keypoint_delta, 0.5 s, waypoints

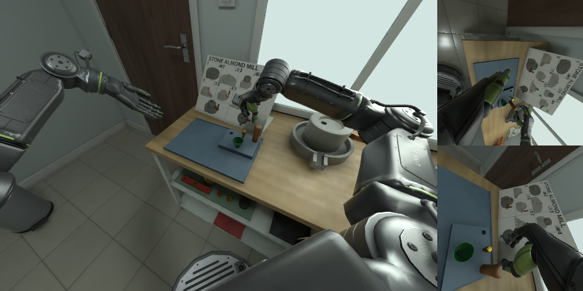R 126 333 492, 23 97 11, -43 0 90, 32, tips 15 23 124, 23 71 125, 6 71 125, -10 40 66, -22 39 60. L -208 215 480, 96 -4 28, 3 -96 -27, 30, tips 56 -104 75, 27 -144 97, 4 -154 102, -18 -145 97, -40 -124 85. Base. Camera 477, 0 71 70, 100 0 0

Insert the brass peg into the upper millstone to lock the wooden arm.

R482545502504500501495500506t500500500i500500500m500500500r500500498l501500499 L500500500501504501501495498t500500500i500501500m500500500r500500500l500500500 B500500500
